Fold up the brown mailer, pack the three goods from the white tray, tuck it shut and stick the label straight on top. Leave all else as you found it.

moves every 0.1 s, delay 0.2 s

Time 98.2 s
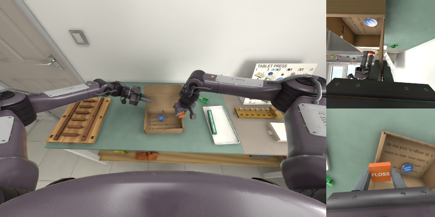C554 R527646345494599516406500467049e596555300 L485631358588547502501495600008e396560290 E500554

R483510505501511500500
R491520505501508501500
R497529506500507501500
R500537506500507500500e483518502
R500540505500506500500e483518501
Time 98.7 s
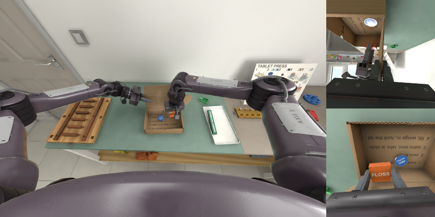C554 R517655349498599517400500490049e581563306 L485631358588547502501495600008e396561290 E500554

R500534503
R501524500501501500515
R501512499501501500500
hold
hold
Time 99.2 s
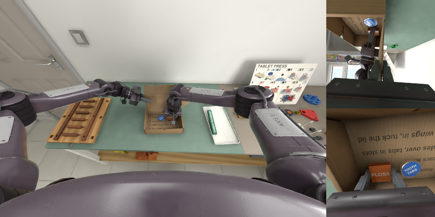C554 R517671351500599517400500496049e575570306 L485631358588547502501495600008e396561290 E500554

hold
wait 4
R501500499
R502500499
hold
hold
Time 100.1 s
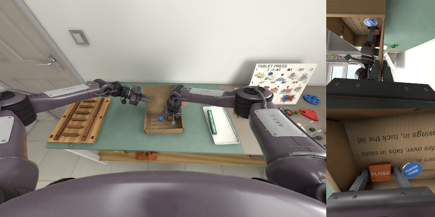C554 R517671351499599517400500496064e575570305 L485631358588547502501495600008e396561290 E500554

hold
R501485496
R501469494
R501458493
R502455491500500500497e509478502
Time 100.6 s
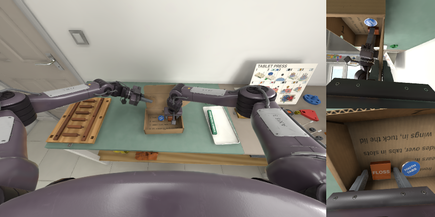C554 R517665350499598517400500496064e578567305 L485631358588547502501495600008e396561290 E500554

R504461492
R508472493
R516484495499501500500
R525492496
R537497496500501500497
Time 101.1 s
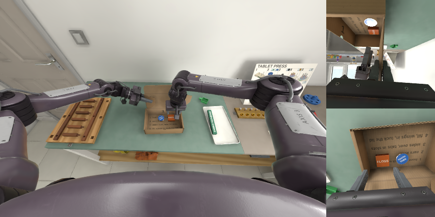C554 R520647346499598518400500497061e584559305 L485631358588547502501494600008e396561290 E500554

R547500496500501500500e533495483
R552501496500502500497
R553501495
R553501495500501500497
R553501495500502500500
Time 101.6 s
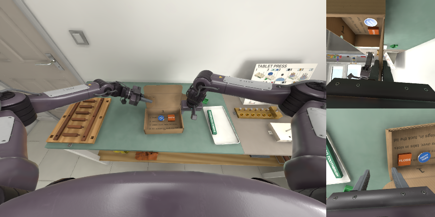C554 R543646345500598517400500500055e601557297 L485631358588547502501495600008e395561290 E500554

R553501495500502500497e527495472
R552501494e523494473
R549501495500502499497
R545503495
R534508496500501500497
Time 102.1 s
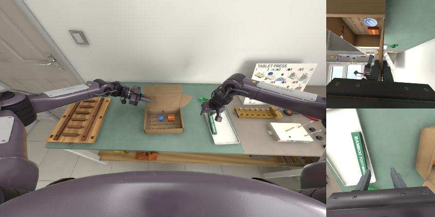C554 R575647342500599517400500503046e620554277 L484631359588547502501494600008e395561290 E500554

R523514497500501500500
R513521498
R506523499
R502514499
R501504499
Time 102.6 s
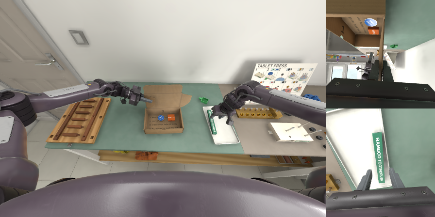C554 R587655341501599517400500504043e623556272 L484631359588547502501495600008e395561290 E500554

R500499499500500500497
hold
hold
hold
hold
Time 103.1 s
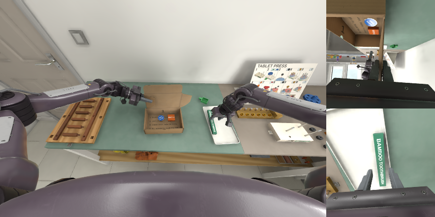C554 R588657341501599517400500504040e623557272 L484631359588547502501495600008e395561290 E500554

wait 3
R498500500
hold
R499499499
hold
hold
R501507504500501500497
R502514509
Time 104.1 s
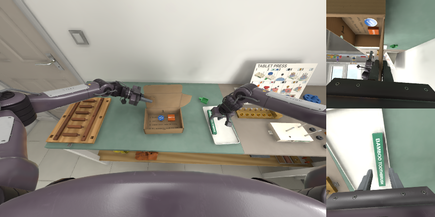C554 R587657341501599517400500504040e623557272 L484631359588547502501495600008e395561290 E500554

R501517510
R501516508e492505511
R501514505501500500497e494503508
R500511502501500500497
R500510501
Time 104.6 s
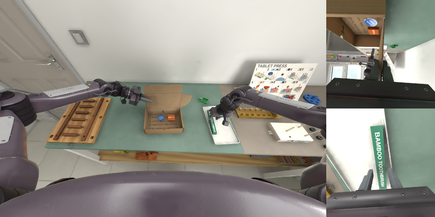C554 R588665346501599517400500505035e619560277 L484631359588547502501495600008e395561290 E500554

R500509501
R500506500
hold
hold
R499499499500500500497
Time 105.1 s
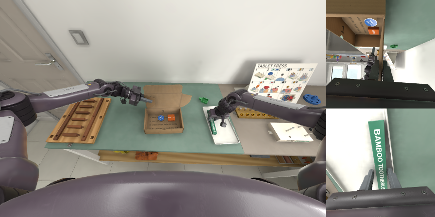C554 R588670347501599517400500505034e618562279 L484631359588547502501495600008e395561290 E500554

hold
hold
hold
R500499499500500500497
hold
R500499499500500500497
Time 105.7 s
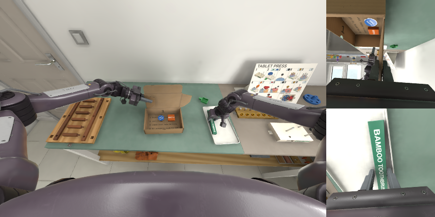C554 R588670347501599517400500505031e618562279 L484631359588547502501495600008e395561290 E500554

hold
R500499499500500500497
hold
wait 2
R499486500500499500500
R498472500500497500500
